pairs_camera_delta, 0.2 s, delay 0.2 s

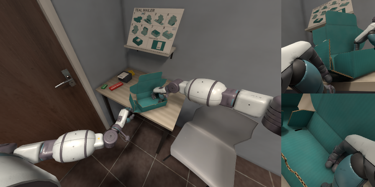R 146 56 845, -2 72 70, -68 -52 52, 38, tips 20 32 151, 29 91 153, 6 89 154. L -64 158 748, 46 2 89, 6 100 -6, 1, tips 21 -40 153, 25 -68 153, 8 -55 93. Base. Head 18 44. Camera 1426, 0 -72 -69

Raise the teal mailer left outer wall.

R: position x=+4 y=+25 z=+17 rotation rx=-1.5 ry=+1.0 rz=-1.3 grip=+8 thumb thumb_x=+1 thumb_y=-6 thumb_z=+1 index index_x=+0 index_y=+0 index_z=+1 middle middle_x=-1 middle_y=+1 middle_z=+0 | L: position x=+0 y=-25 z=+10 rotation rx=+8.1 ry=+6.0 rz=+15.6 grip=+7 thumb thumb_x=+0 thumb_y=+0 thumb_z=+0 index index_x=-3 index_y=-15 index_z=+4 middle middle_x=+0 middle_y=+0 middle_z=+0 | base forward=+0 left=+0 turn_left=-0.1
